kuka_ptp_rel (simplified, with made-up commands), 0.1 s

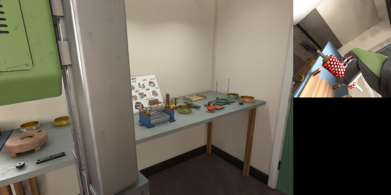R joints -28 86 139 -76 78, 432 -404 284, 29 -43 -85, 90 -17 39, 37, tips 15 18 125, 24 70 125, 7 71 125, -10 44 56. Torso joints 793. Base. Camera 7 394 438, -55 -80 -25, -81 58 -5

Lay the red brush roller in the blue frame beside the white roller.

GRIP(22.7)
SET_base({forward -0.1, left 0.0, turn_left -1.56})
